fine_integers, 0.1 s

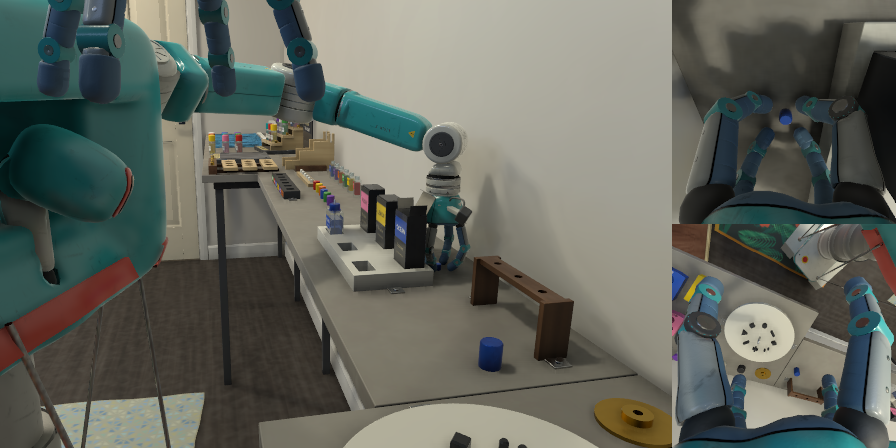R 295 -140 324, 0 0 -100, 0 100 0, 126, tips 0 -73 123, 72 0 123, 0 72 123, -72 0 123. L 473 510 14, 0 -1 -100, -41 -91 1, 34, tips 0 24 123, 24 0 123, 0 -23 123, -24 0 123. Base. Camera 424 -423 321, -14 96 -25, 99 15 1
29461,-14047,32392,10,-31389,-15,12610,0,-7255,12322,7236,0,12328,0,7238,12328,-7237,0,12328,47284,51042,1431,30652,-6539,10,3368,0,2387,12285,2363,0,12312,0,-2320,12260,-2358,0,12312,0,0,0

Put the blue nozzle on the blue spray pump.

29474,-14043,32388,10,-31397,-14,12610,0,-7253,12323,7235,0,12329,0,7235,12329,-7235,0,12329,47304,51039,1459,30648,-6544,10,2613,0,1988,12285,1863,0,12312,0,-1920,12260,-1858,0,12312,-2,1,1
